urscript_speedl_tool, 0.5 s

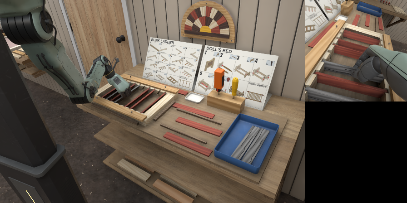R -255 768 1257, 6 92 39, 67 25 -70, 0, tips 20 44 148, 22 67 150, 8 52 84, -13 48 75. Camera 1642, -7 56 83, 99 12 0

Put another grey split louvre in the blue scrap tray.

speedl(in_tool([0.031, 0.030, -0.076, 0.43, -0.07, 0.16]), a=5)
rq_move(255)
set_thumb([0.000, 0.000, 0.000])
set_index([0.000, 0.000, 0.000])
set_middle([0.000, 0.001, -0.012])
set_ring([0.000, 0.003, -0.011])
